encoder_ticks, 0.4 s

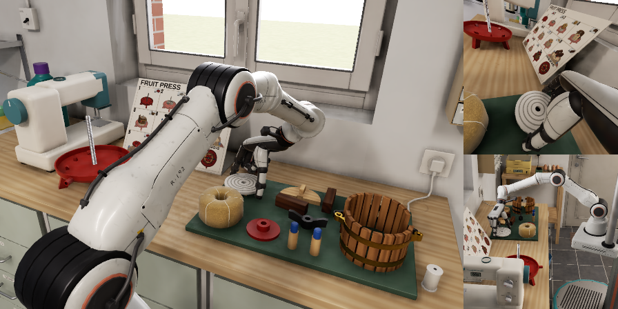R joints -9 52 64 22 81 -102, 682 271 34, -29 9 -95, 26 97 1, 94, tips 22 -13 175, 22 142 178, 9 62 106, -14 57 94, -30 55 85. Torso joints 529. Base. Camera -47 -375 582, 65 63 -42, 71 -71 3
1940,2643,2778,2294,2969,886,94,22,-13,175,22,142,178,9,62,106,-14,57,94,-30,55,85,529,0,0,2048

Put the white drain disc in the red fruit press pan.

1941,2641,2780,2295,2971,885,89,21,-8,176,22,145,178,9,62,106,-14,57,94,-29,55,85,529,0,0,2048
